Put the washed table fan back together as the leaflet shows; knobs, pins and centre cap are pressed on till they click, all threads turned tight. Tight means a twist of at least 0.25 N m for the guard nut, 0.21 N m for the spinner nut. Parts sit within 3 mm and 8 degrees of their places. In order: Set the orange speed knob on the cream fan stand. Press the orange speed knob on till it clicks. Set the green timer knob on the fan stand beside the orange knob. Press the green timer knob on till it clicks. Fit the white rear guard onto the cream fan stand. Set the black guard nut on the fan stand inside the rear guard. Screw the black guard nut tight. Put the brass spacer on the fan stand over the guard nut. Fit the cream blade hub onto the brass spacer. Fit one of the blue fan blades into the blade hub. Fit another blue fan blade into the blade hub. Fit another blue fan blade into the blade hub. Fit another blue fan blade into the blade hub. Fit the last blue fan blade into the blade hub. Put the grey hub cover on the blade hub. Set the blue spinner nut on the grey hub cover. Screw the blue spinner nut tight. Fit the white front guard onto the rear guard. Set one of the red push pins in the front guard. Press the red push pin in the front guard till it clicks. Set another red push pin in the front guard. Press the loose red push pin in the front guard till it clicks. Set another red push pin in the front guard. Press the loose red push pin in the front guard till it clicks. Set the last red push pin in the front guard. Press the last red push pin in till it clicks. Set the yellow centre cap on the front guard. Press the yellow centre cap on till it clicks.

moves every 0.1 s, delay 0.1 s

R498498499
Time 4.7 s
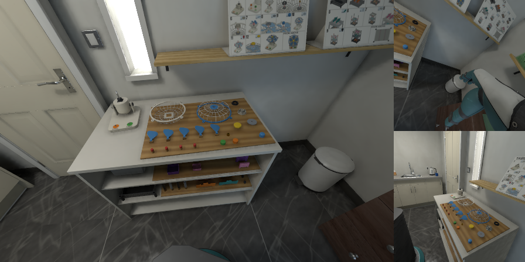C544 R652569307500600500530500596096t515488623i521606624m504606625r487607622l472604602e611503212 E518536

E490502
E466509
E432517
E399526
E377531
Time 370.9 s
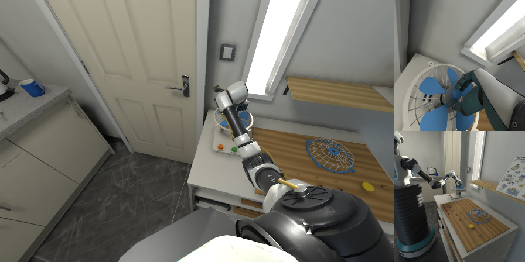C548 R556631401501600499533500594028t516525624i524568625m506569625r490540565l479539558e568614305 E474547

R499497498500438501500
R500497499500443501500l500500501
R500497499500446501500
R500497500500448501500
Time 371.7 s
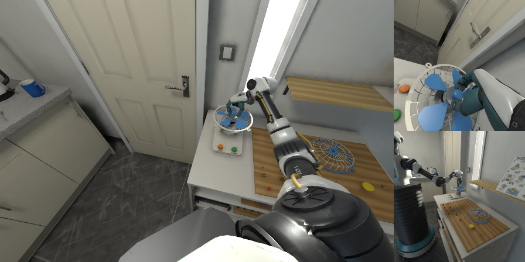C549 R556631401501600500412501548029t516525624i524569625m506569625r490540566l478539560e578596315 E474547

R499497498500470501500
R498497497500485500500
hold
Rt499504500i500497500m500496500
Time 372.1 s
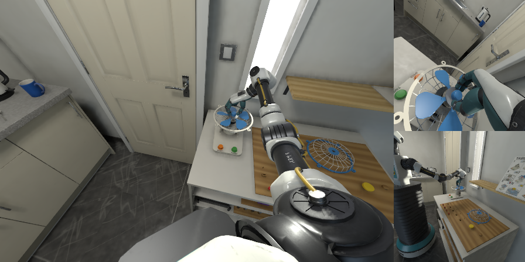C549 R556631400500600500401500515029t516525624i524569625m506569625r490540566l478539560e571591322 E474547

Rt499505500
Ri500497500m500496500
R499499499t500499500i500497500m501500500
Ri500497501
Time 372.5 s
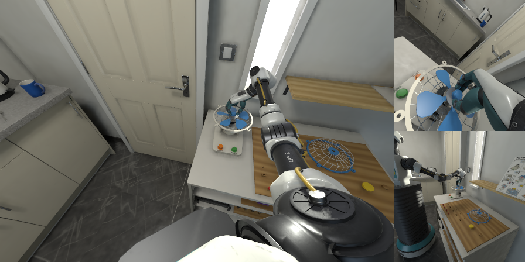C549 R556631401500600500401500515023t515528625i524566625m506566625r490540566l478539560e570591322 E474547

Ri500496501m500501500
Rt500503500i500501500m500499500
Rt500508499i500498499m499496499r500500499l501501499
Rt501510498r500500497l501500497
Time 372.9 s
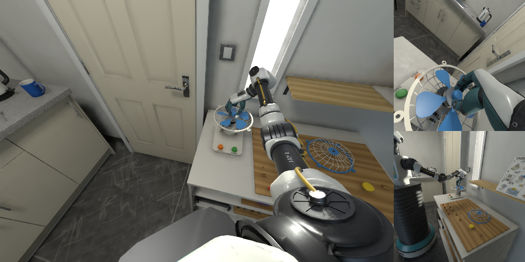C549 R556631401500600500401500515023t515527625i524564626m507566625r490540566l478539560e570591322 E474547

Ri499496498m500496498l501500497
R499498498501502500500t500510497i499495498m500495498r500500497l501500497
R499498498501514500500t500512497i499494498m500494498r500500497l501501497
R500498498500529500500
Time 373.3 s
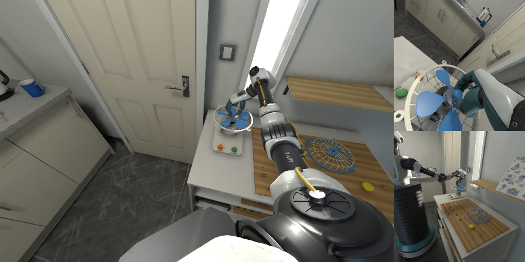C549 R556631401500600500401500517020t515529624i524564625m506565625r490540562l479539556e572592320 E474547

R500498498500541500500t501514496i499493499m500493498r500500497l500500498
R499498498500546500500i499493498l500500498
R499498498501549500500t502515496i499492498m499491497r500501497l500500498
R499498499500551500500t502517495i498491497m499490496l500501498
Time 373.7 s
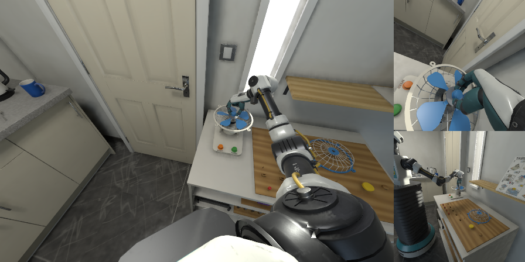C549 R556631401501600500422501563019t515530624i524563625m507565625r490540559l479540553e584600308 E474547

R499498499500552501500r500501498
R499498499500554501500r500501498l500501499
R500499499501558500500l500501499
R500498499500562499500
